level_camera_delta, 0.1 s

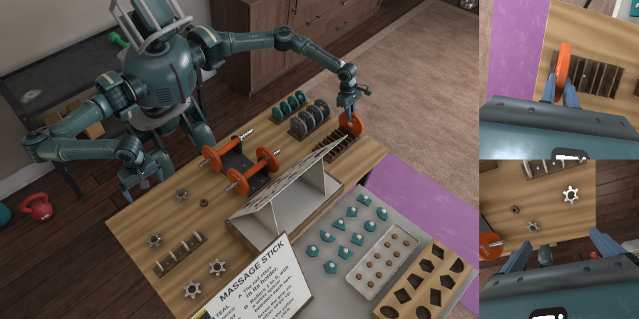R -339 969 631, -2 100 1, -74 -1 -67, 110. L 450 1107 1074, 22 94 -24, -74 1 -67, 14. Base. Camera 1216, -2 79 61, 100 3 0

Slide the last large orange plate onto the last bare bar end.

R499500500500500500500 L496458502499500499486 B500500500
